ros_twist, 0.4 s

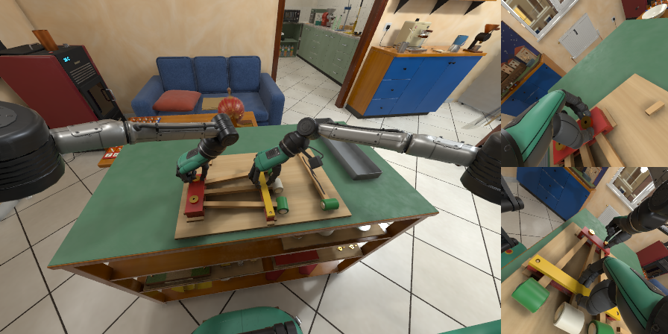R 491 -114 56, 0 6 -100, -1 100 6, 18, tips 14 30 124, 24 63 125, 6 63 125, -10 43 56, -22 42 51. L 533 107 66, 1 4 -100, -8 -100 -4, 21, tips 15 -28 124, 24 -63 125, 6 -66 125, -10 -40 66, -21 -39 60. Base. Head -8 37. Camera 146 -12 485, 70 -11 -71, -14 -99 2

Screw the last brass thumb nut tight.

right_twist: {linear: {x: 0.000, y: 0.000, z: 0.000}, angular: {x: 0.00, y: 0.00, z: 0.00}}
right_gripper: {position: 0.003}
right_thumb: {thumb_x: 0.000, thumb_y: 0.000, thumb_z: 0.000}
right_index: {index_x: 0.000, index_y: 0.000, index_z: 0.000}
right_middle: {middle_x: 0.000, middle_y: 0.000, middle_z: 0.000}
right_ring: {ring_x: 0.000, ring_y: 0.000, ring_z: 0.000}
right_little: {little_x: 0.000, little_y: 0.000, little_z: 0.000}
left_twist: {linear: {x: -0.002, y: -0.003, z: 0.001}, angular: {x: 0.02, y: -0.01, z: -2.03}}
left_gripper: {position: 0.003}
left_thumb: {thumb_x: 0.001, thumb_y: -0.027, thumb_z: -0.007}
left_index: {index_x: -0.002, index_y: 0.016, index_z: -0.004}
left_middle: {middle_x: 0.000, middle_y: 0.013, middle_z: -0.005}
left_ring: {ring_x: 0.000, ring_y: 0.001, ring_z: -0.014}
left_little: {little_x: 0.001, little_y: 0.000, little_z: -0.009}
cmd_vel: {linear: {x: 0.000, y: 0.000}, angular: {z: 0.000}}
head: {pan: 0.00, tilt: 0.00}
